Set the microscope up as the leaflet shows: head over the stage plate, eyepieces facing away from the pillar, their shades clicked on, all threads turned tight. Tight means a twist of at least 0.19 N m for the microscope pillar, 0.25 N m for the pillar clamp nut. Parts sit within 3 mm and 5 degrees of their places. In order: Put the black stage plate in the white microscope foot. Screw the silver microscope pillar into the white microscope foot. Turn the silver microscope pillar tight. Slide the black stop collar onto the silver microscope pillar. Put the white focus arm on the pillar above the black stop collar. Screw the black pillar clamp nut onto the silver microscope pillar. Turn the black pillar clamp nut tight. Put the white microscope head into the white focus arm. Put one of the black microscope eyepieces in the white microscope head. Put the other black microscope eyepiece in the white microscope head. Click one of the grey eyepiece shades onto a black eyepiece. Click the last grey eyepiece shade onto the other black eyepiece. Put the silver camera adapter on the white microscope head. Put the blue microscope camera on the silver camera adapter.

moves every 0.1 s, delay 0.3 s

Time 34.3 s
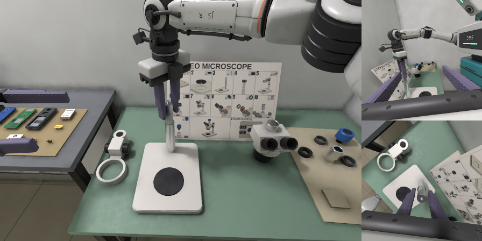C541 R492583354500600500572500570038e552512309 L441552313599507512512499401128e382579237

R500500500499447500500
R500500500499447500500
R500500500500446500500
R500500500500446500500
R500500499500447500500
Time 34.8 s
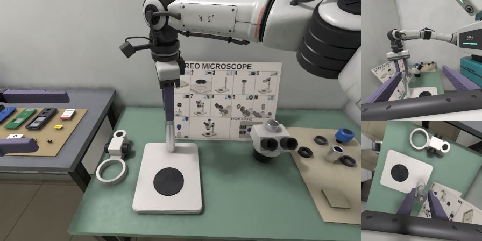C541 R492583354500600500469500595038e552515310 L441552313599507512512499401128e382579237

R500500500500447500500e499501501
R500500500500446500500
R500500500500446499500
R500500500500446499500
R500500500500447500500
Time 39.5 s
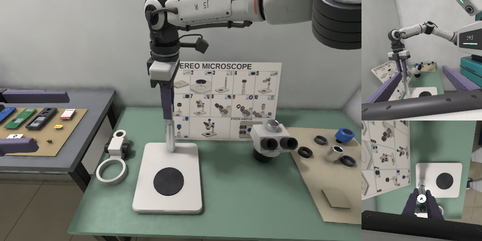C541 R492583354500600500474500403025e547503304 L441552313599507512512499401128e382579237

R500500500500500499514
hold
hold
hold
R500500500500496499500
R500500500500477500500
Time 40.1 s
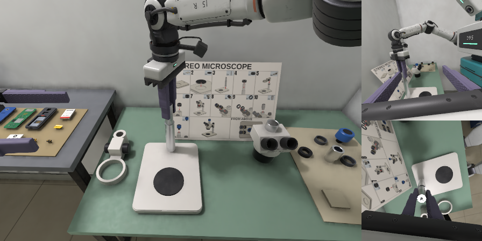C541 R492583354500600500457500409025e547502304 L441552313599507512512499401128e382579237

R500500500500457500500
R501500500500447500500
R500500500500445500500
R500500500500445500500
R500500500500446500500
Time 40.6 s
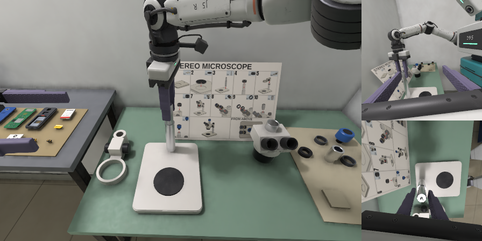C541 R492583354500600500490500401039e547504305 L441552313599507512512499401128e382579237

R500500500500446500500
R500500500500445500500e501505503
R500500500500445500500
R500500500500445500500
R500500501500445500500
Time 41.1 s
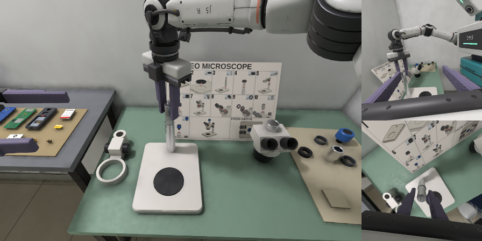C541 R492583353500600500573500432039e550508307 L441552313599507512512499401128e382579237

R500500500500446500500
R500500500500446500500
R500500500500445500500
R500500500500445500500
R500500500500445500500e500502501
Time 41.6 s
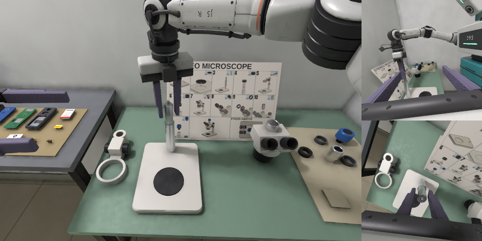C541 R492583354500600500592500538039e552511308 L441552313599507512512499401128e382578237

R500500500500445500500
R500500500500446500500
R500500500500446500500
R500500500500445500500
R500500500500445499500
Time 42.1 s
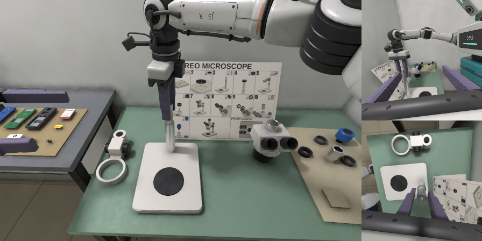C541 R492583354500600500514500599039e553514309 L441552313599507512512499401128e382578237

R500500500500445499500
R499500500499445500500
R500500500499446500500
R500500500500446500500e500502501
R500500500500445500500
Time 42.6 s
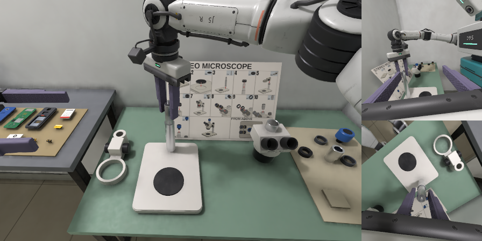C541 R492583354500600501422500563039e553517310 L441552313599507512512499401128e382578237

R500500500500445500500
R500500500500449500500
R501500500500468500500
R500500500
R500500500
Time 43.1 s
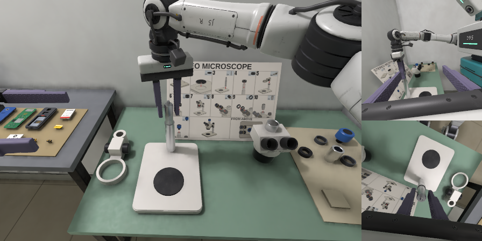C541 R491583354500600500406500465039e553519311 L441552313599507512512499401128e382579237

R500500500500500500462
hold
hold
hold
hold
hold
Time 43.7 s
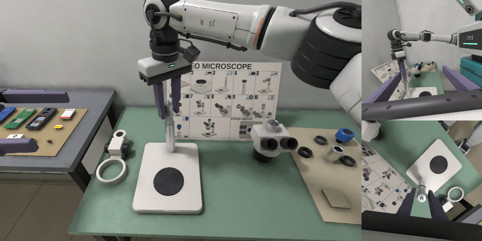C541 R492583354500600500420500440039e554520311 L441552313599507512512499401128e382579237

R500500500500504500500
R500500500500523500500
R500500500500543500500
R500500500500553499500e499493497
R500500500500555499500
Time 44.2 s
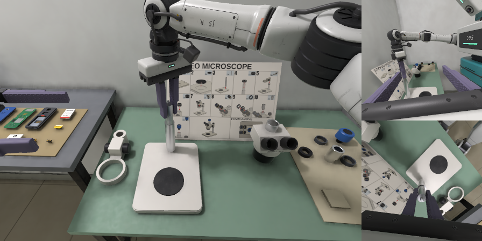C541 R492583354500600500419500441025e554520311 L441552313599507512512499401128e382579237

R500500500500555500500
R500500500500555500500
R499500500500555499500
R499500500500555499500
R499500500500555500500
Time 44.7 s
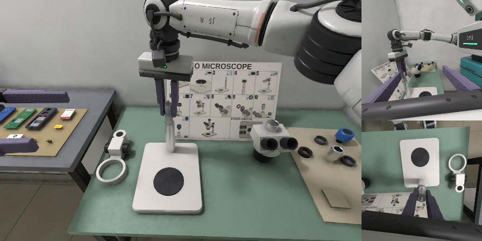C541 R492583354500600500405500531025e553517311 L441552313599507512512499401128e382579237

R500500500500555500500
R499500500500554499500e497492496
R499500500500554499500
R499500500500555500500
R499500500500555500500
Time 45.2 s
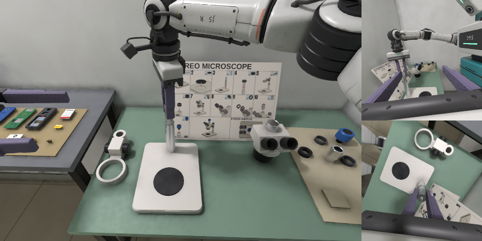C541 R492583354500600500479500598025e553516310 L441552313599507512512499401128e382579237

R499500500500555500500
R499500500500555500500
R499500500500555500500
R499500500500555500500
R499500500500555500500e495491496
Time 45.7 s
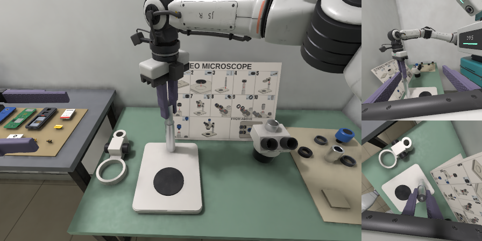C541 R492583354500600500565500576025e552512309 L441552313599507512512499401128e382578237

R500500500500555500500
R500500500500554500500
R500500500500554500500
R500500500500555500500
R500500500500555500500
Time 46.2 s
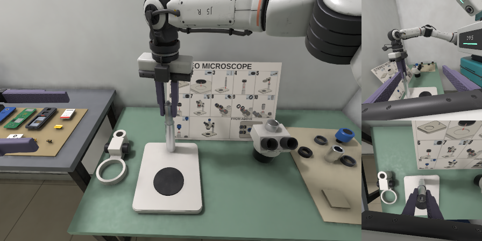C541 R492583354500600500598500482025e551509307 L441552313599507512512499401128e382579237

R500500500500555500500
R500500500500555500500
R500500500500555500500
R500500500500551500500
R500500500500532500500
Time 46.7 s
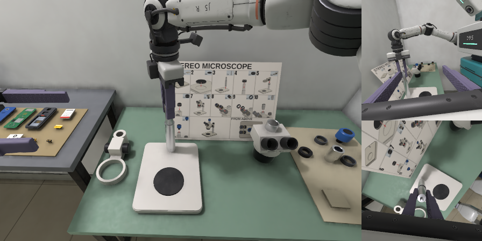C541 R492583354500600500525500403024e549505306 L441552313599507512512499401128e382578237

hold
hold
R500500500500500500500
R500500500500500500514
hold
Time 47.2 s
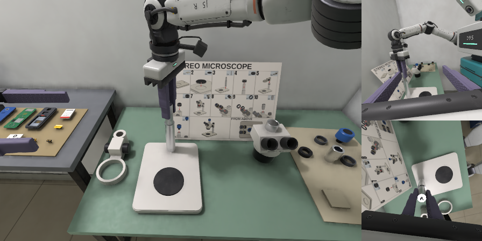C541 R492583354500600500457500410024e547503304 L441552313599507512512499401128e382578237

hold
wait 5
R500500500500496500500
R500500500500477500500e499500500
R500500500500457500500
R499500500500447500500
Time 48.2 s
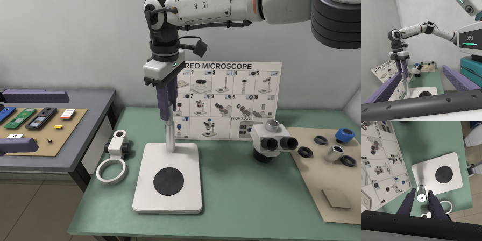C541 R492583354500600500457500410038e547503304 L441552313599507512512499401128e382578237

R500500500500445500500
R501500500500445500500
R500500500500445500500
R500500500500445500500
R500500501500445500500
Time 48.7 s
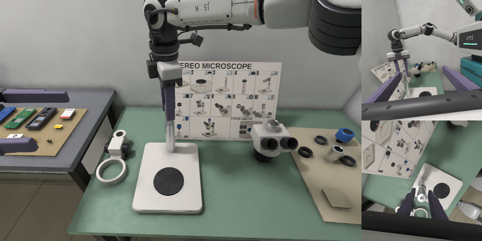C541 R492583354500600500540500408038e548505306 L441552313599507512512499401128e382578237

R500500500500445500500
R500500500500446500500
R500500500500446500500
R500500500500445500500e501503502
R500500500500445500500
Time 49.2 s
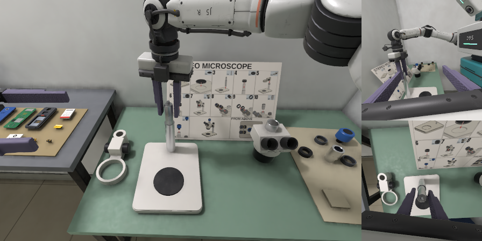C541 R492583354500600500599500488038e551510308 L441552313599507512512499401128e382578237

R500500500500445500500
R500500500500445500500
R500500500500445500500
R500500500500445500500
R500500500499445500500
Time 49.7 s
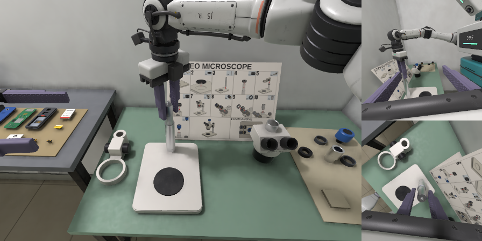C541 R492583354500600500569499572038e552513309 L441552313599507512512499401128e382579237

R500500500499445500500
R499500500500445500500e500501500
R500500500500446500500
R500500500500445500500
R500500500500445500500
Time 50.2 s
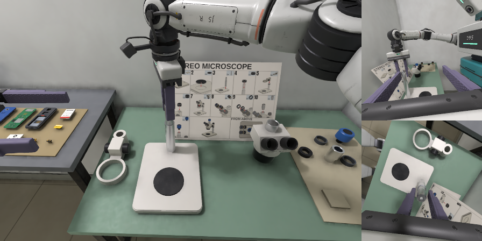C541 R492583354500600500463500593038e553516310 L441552313599507512512499401128e382579237

R500500500500445499500
R500500500500445499500
R500500500500445500500
R500500500500446500500
R501500500500449500500
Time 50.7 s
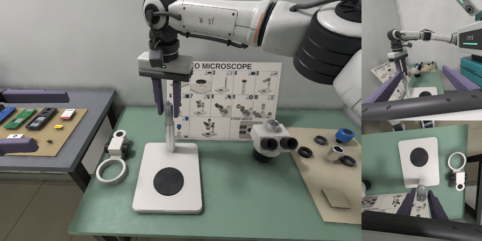C541 R492583354500600500403500526038e553518311 L441552313599507512512499401128e382579237

R500500500500468500500
R500500500500489500500
hold
R500500500500500500462
hold
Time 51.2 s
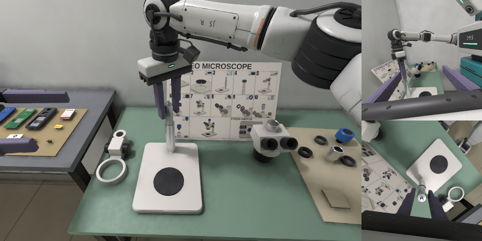C541 R492583354500600500419500441038e554520311 L441552313599507512512499401128e382579237

hold
hold
hold
hold
R500500500500504500500
R500500500500523500500
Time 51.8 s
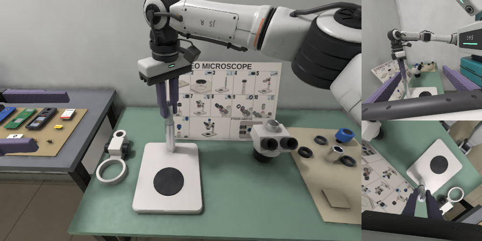C541 R492583354500600500420500440024e554520311 L441552313599507512512499401128e382579237

R500500500500544500500e498494499
R500500500500553500500
R500500500500554500500
R499500500500555500500
R499500500500555500500
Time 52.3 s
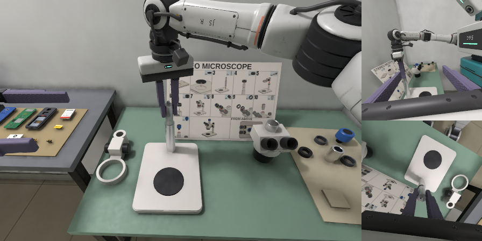C541 R492583354500600500405500470024e554519311 L441552313599507512512499401128e382579237

R499500500500555500500
R499500500500555500500
R499500500500555500500e498494498
R499500500500555500500
R499500500500555500500
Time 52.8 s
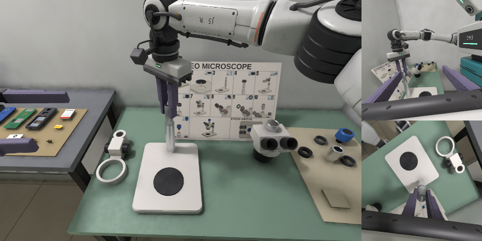C541 R492583354500600500432500574024e553517311 L441552313599507512512499401128e382579237

R499500500500555500500
R499500500501554500500
R499500500501554500500e498492497
R499500500500555500500
R499500500501555500500
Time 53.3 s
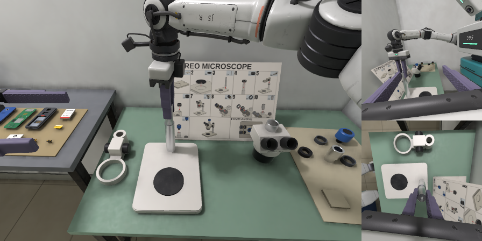C541 R492583354500600500529500596024e552515310 L441552313599507512512499401128e382579237

R499500500501555500500
R499500501501555500500
R499500501501555500500
R500500500501555500500e496490497
R500500500501555500500
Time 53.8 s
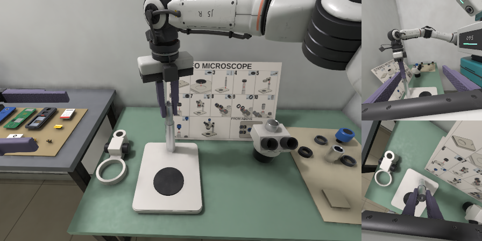C541 R492583353500600500597500524024e552511308 L441552313599507512512499401128e382578237

R500500500500554499500
R500500501500554499500
R500500500500555499500
R500500500500555499500
R500500500500555499500
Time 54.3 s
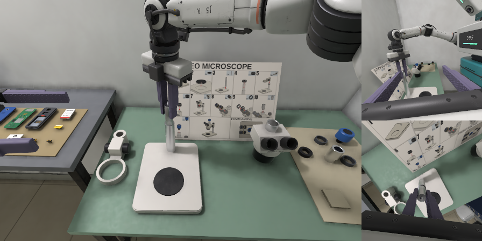C541 R492583354500600500571500429024e550508307 L441552313599507512512499401128e382579237

R500500500500555499500
R500500500500551499500
R500500500500532499500
hold
R500500500500502499500
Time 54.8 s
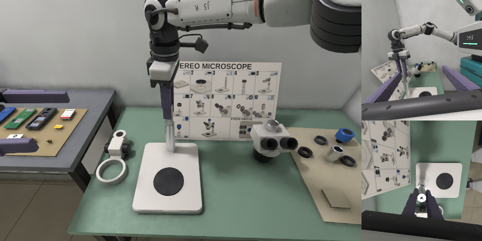C541 R492583354500600500476500403024e548505305 L441552313599507512512499401128e382579237

hold
hold
R500500500500500499514
hold
hold
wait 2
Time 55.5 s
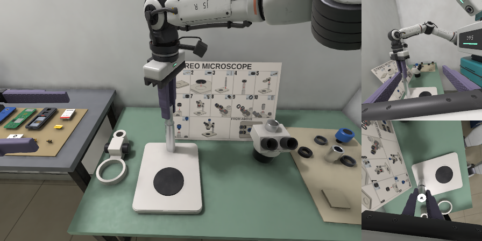C541 R492583354500600500458500409024e547504305 L441552313599507512512499401128e382579237

hold
R500500500500496500500
R500500500500478500500e501500500
R500500500500459500500
R500500500500451500500
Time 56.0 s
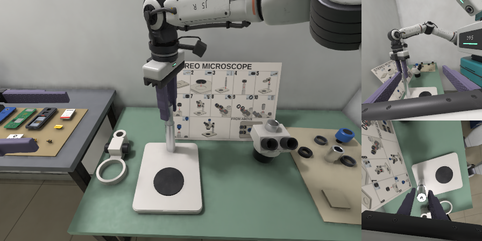C541 R492583354501600500458501409038e547504304 L441552313599507512512499401128e382579237

R501500500499449500500
R501500500500448500500
R500500500500449500500
R500500500500449500500
R500500500500449500500
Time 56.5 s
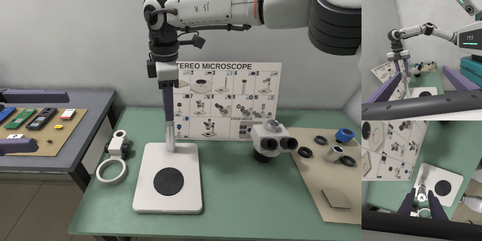C541 R492583354500600500527500404038e548506306 L441552313599507512512499401128e382579237

R500500500500449500500
R500500500500449500500
R500500500500448500500e501502501
R500500500500448500500
R499499500500449500500
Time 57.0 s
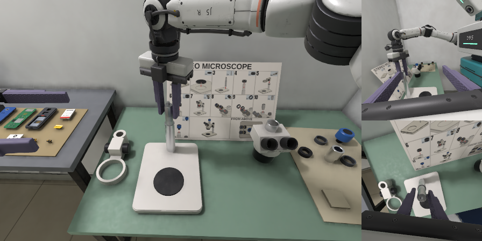C541 R492583354500600500594500467038e551510308 L441552313599507512512499401128e382579237

R500500500500449500500
R500500500500449500500
R500501500500449500500
R500501500500449500500
R500500500500449500500
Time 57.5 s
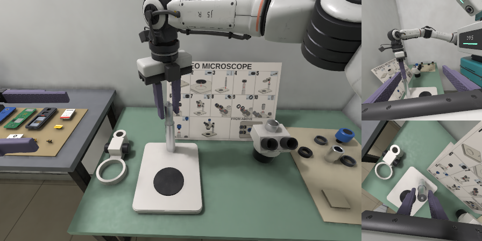C541 R491583354500600500586500551038e552512309 L441552313599507512512499401128e382578237

R500500500500448499500
R500500500500448499500
R500499500499449500500
R500500500499449500500e500502500
R500500500500449500500
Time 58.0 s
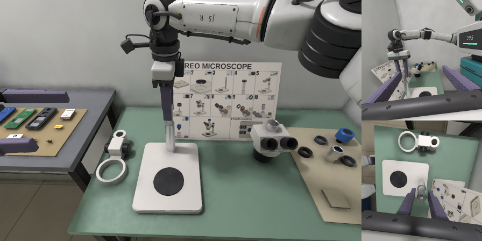C541 R492583354500600501506499600038e553515310 L441552313599507512512499401128e382578237

R500500500500452500500
R500500500500470500500
hold
hold
R500500500500500500462
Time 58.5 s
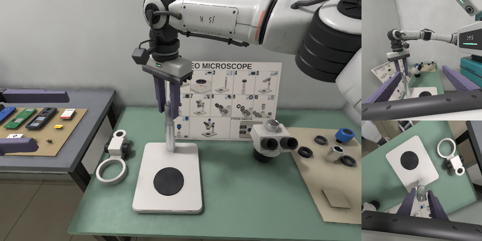C541 R492583354500600500417500555038e553517311 L441552313599507512512499401128e382578237

hold
hold
hold
hold
hold
R500500500500504500500
